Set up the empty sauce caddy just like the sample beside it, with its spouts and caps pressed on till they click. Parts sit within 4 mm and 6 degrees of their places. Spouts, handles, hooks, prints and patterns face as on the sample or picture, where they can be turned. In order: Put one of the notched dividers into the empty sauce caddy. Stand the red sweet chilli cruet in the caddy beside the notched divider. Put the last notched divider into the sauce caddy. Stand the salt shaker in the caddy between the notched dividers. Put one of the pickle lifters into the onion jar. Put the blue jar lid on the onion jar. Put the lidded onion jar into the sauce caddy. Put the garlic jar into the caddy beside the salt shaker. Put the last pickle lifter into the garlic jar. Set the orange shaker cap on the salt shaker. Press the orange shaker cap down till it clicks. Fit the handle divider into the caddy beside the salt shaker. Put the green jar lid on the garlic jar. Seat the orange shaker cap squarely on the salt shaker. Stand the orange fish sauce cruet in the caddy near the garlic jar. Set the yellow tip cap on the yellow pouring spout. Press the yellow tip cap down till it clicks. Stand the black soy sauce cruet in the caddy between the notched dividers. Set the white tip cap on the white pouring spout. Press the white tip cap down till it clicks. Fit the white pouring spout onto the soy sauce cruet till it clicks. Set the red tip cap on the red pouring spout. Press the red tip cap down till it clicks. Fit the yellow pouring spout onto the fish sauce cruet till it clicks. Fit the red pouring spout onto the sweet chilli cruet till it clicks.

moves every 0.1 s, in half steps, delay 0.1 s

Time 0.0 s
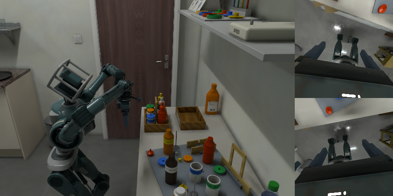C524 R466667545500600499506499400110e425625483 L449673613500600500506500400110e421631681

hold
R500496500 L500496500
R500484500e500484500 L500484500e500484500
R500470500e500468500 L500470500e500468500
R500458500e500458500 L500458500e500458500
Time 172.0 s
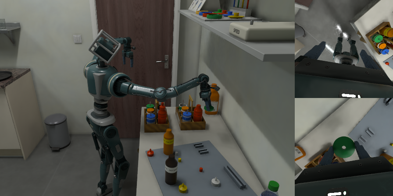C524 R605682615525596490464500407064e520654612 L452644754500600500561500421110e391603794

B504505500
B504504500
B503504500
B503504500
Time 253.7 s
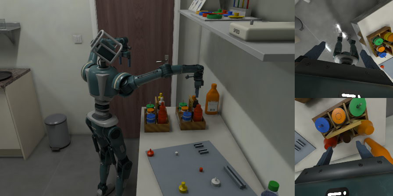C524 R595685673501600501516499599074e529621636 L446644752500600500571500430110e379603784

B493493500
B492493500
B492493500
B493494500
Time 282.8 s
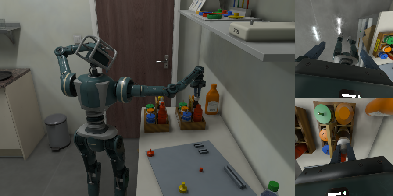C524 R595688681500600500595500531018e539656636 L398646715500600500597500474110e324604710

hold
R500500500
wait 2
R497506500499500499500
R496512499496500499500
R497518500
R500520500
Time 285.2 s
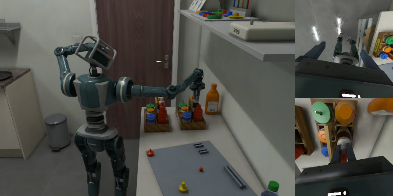C524 R594694681500600498595500531020e539659634 L398646715500600500597500474110e324604710

hold
hold
R500496500
R500488500
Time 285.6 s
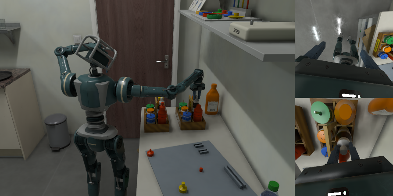C524 R594695681500600498595501531031e539659634 L398646715500600500597500474110e324604710

R500478500
R500460500
R500446500
R499452499
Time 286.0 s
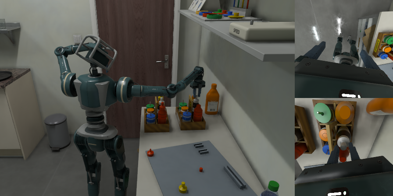C524 R594686681500600498595501531031e539656637 L398646715500600500597500474110e324604710

R499470499
R500486500
hold
hold
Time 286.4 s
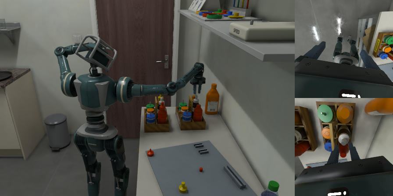C524 R594682681500600498595501531031e539654638 L398646715500600500597500474110e324604710

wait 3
B500500494
B499499484
B499499472
B499499461
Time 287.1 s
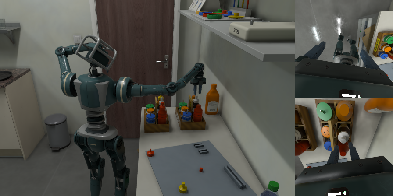C524 R596682675500600498596500528031e539654632 L400646715500600500596500471110e328604713

B499499451
B499498442
B499498435
B498498429
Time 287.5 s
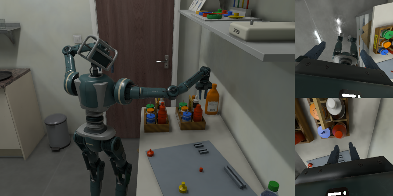C524 R601682644500600498599500513031e539654609 L415646714500600500590500457110e344604724

B498498425
B498498422
B498498421
B498497422
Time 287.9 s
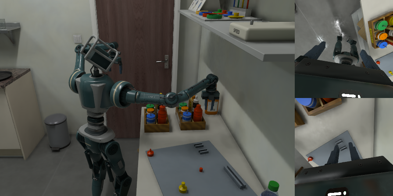C524 R601682598499600498599500490031e532654577 L435646708500600500578500437110e368604734

B498497425
B499498429
B499499435
B499499443
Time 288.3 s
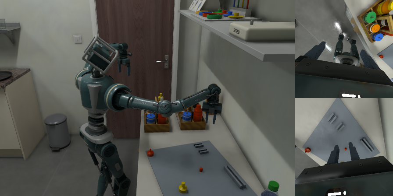C524 R590682554499600498595501468031e519654550 L453646698499600500562500422110e393604739

B499498453
B499498463
B499499473
B499500484
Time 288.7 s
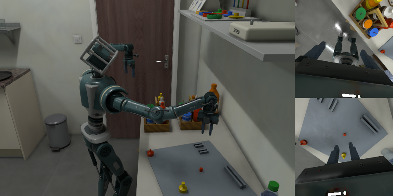C524 R579682529499600498590501456031e509654536 L462646691499600500551500414110e407604738

hold
hold
hold
hold
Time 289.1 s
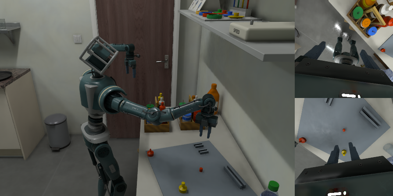C524 R577682526499600498589500454031e508654535 L463646690500600500550500413110e407604738

hold
R502508504
R504522508
R504552506
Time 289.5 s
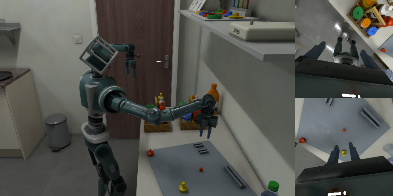C524 R578683527499600498589500454031e508654535 L463646690500600500550500413110e407604738

R502578502502500498505
R502598500
R502608502502500498500
R502612502
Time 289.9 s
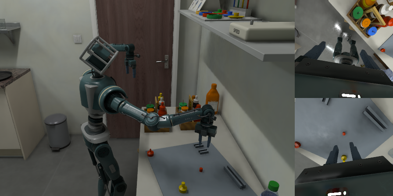C524 R578704528499600500589500454036e504663532 L463646690500600500550500413110e407604738

R502610500
R504606500
R502598500
R500574500
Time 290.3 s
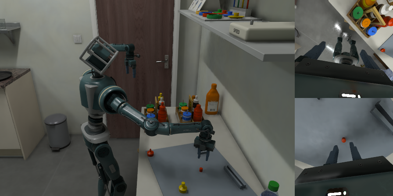C524 R578727528499600500589501454036e503671533 L463646690500600500550500413110e407604738

R500546500500500498500
R502520500
hold
hold
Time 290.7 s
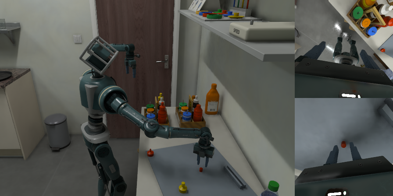C524 R578734528500600500589500454036e503673534 L463646690500600500550500413110e407604738

R500500500
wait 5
R500500502
hold
hold
hold
R498508498
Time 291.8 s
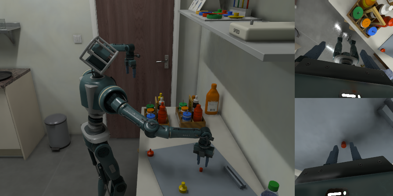C524 R578734528500600500589500454036e503673534 L463646690500600500550500413110e407604738

R494516494
R492520492500500502500
R494520494
R498526498
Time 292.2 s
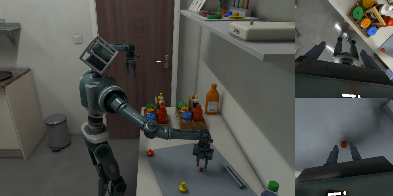C524 R577737527499600500589501454036e502674534 L463646690500600500550500413110e407604738

R500528500
R500522500
R500514500
hold
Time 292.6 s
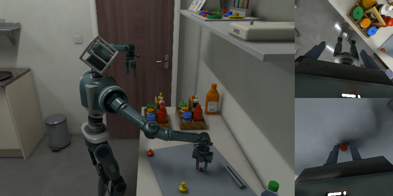C524 R576742527499600500589501454036e503676535 L463646690500600500550500413110e407604738

hold
R500500500500500500464
hold
hold
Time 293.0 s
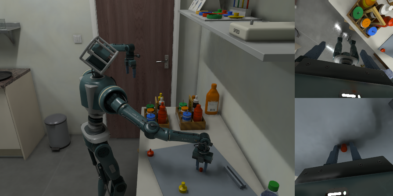C524 R576743527499600500589501454031e503676536 L463646690500600500550500413110e407604738

hold
hold
hold
R500496500
R498486500
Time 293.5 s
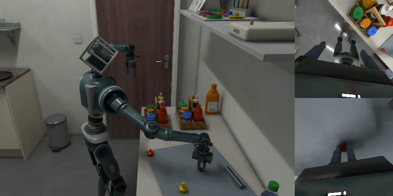C524 R576743527499600500589501454018e503676535 L463646690500600500550500413110e407604738

R494474502
R478458511
R457450523e450464433
R433456536500498500500
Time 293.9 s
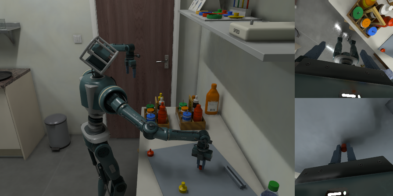C524 R575737528499600500589500454018e500674531 L463646690500600500550500413110e407604738

R417468546500498500500
R411478552500498500500
R407486556
R405490554
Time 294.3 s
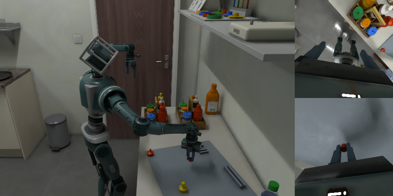C524 R556729537501600499589499455018e487646515 L463646690500600500550500413110e407604738

R405490550
R405490546
R403490544
R405490544
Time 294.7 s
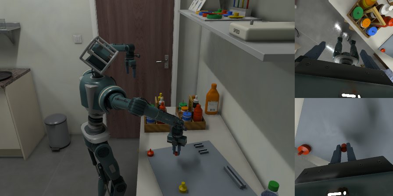C524 R535727548500600499589499454018e483624518 L463646690499600500550500413110e407604738

R407490546
R409490546
R409490546
R415498544
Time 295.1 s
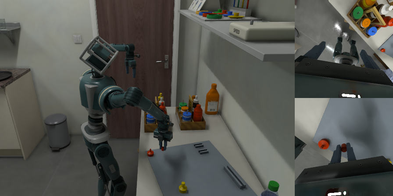C524 R518725556500600500589500454018e479616520 L463646690500600500550500413110e407604738

R425508540
R451516525
R476522513
R492516504
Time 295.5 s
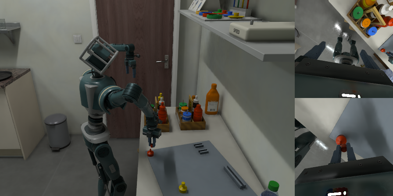C524 R502726565500600500589500454018e479614521 L463646690500600500550500413110e407604738

hold
hold
hold
hold
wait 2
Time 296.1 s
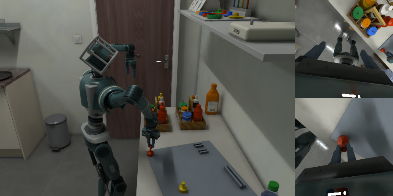C524 R501728565500600500589500454018e480615521 L463646690500600500550500413110e407604738

R498506502
R496514502
R496522500502500502500
R498526500
R500520500500500500500
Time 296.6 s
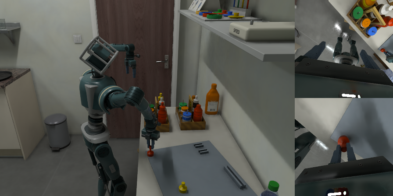C524 R501730565499600501589501454018e481617520 L463646690500600500550500413110e407604738

R502512500
hold
R500502500
hold
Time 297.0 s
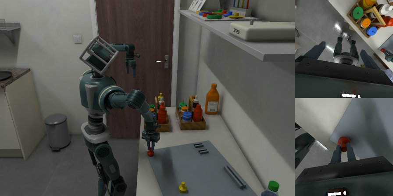C524 R501733565499600501589501454018e483621519 L463646690500600500550500413110e407604738

hold
R500500500500500500510
R500500500500500500507
hold
hold
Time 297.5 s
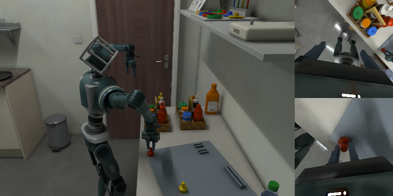C524 R501733565499600501589501454026e483621519 L463646690500600500550500413110e407604738

R500496500
R498486500
R498478500
R500478500
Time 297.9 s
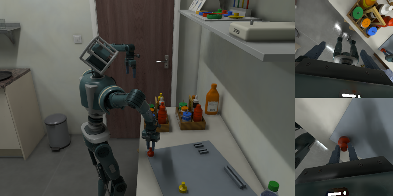C524 R501732565499600501589501454025e482619520 L463646690500600500550500413110e407604738

R500484502
R500492500
hold
hold
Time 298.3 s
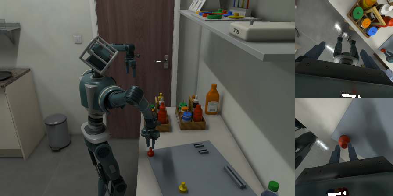C524 R501728565499600501589501454025e480615521 L463646690500600500550500413110e407604738

R500500500500500500475
hold
hold
hold
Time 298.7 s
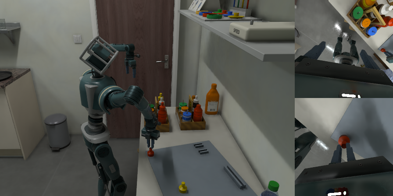C524 R501728565499600501589501454007e480615521 L463646690500600500550500413110e407604738

hold
hold
R500504500
R500510500
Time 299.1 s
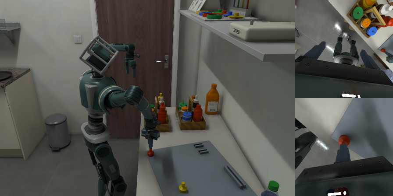C524 R501728565499600501589501454000e480616520 L463646690500600500550500413110e407604738

R498516500
R498522498500500502500
R498530498
R496536498
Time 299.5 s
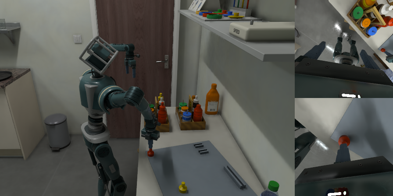C524 R501729565500600501589501455000e481617520 L463646690500600500550500413110e407604738

R496538498
hold
hold
R498524498
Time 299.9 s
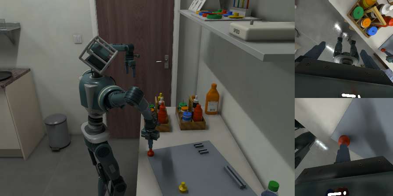C524 R500730565500600500589500455000e481617520 L462647690500600500550500413110e407604739

R502508496
R508486486502502502500
R517466470
R531464445
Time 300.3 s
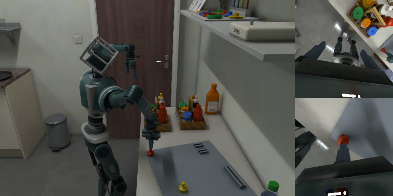C524 R502726562499600501589501454000e478612522 L463646690500600500550500413110e407604738

R546476423500500500536
R554490407
R556496403
R556498403
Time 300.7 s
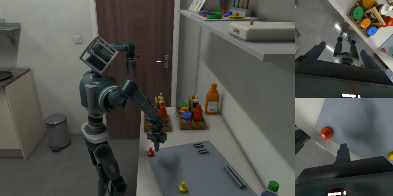C524 R512723546499600501589501454000e473608522 L463646690500600500550500413110e407604738

R556498405
R554500403
R554500403
R556500403
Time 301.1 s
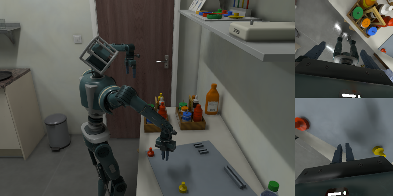C524 R524723525499600501589501454017e470614517 L463646690500600500550500413110e407604738

R556498403498500498500e516540488
R556498403e522542491
R556500403
R554506409
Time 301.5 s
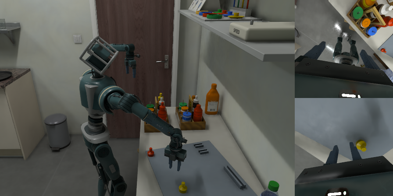C524 R536723504499600500589501454036e473623513 L463646690500600500550500413110e407604738

R548514417
R533522443
R517524472
R506516490
